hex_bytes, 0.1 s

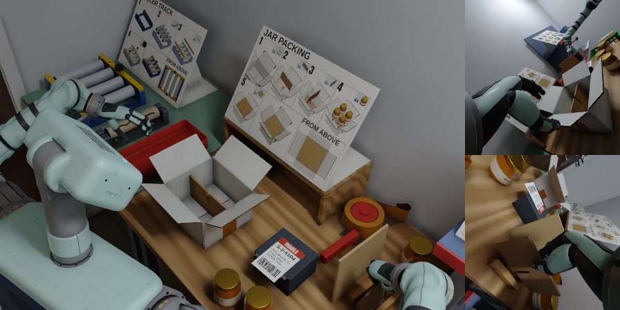R 334 957 615, 25 94 24, -63 -3 78, 1, tips 13 31 104, 17 45 106, 4 46 105. L -252 841 991, 49 86 -9, -85 50 15, 56, tips 13 -5 104, 18 -73 105, 4 -74 105. Base. Camera 1084, 0 68 74, 100 0 0

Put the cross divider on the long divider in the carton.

7EE8646F8800800800FFF8008008008008008008008008008008008008008008004DC800800800800800800800800800800800800
